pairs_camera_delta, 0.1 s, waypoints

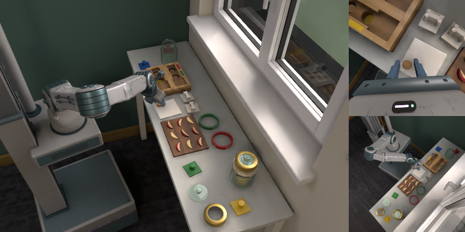R -72 -66 1544, 26 38 89, 82 40 -41, 38. Base. Camera 1079, -1 -70 -71

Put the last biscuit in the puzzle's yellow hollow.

position x=+0 y=+0 z=+0 rotation rx=-0.1 ry=+0.4 rz=+0.5 grip=-15
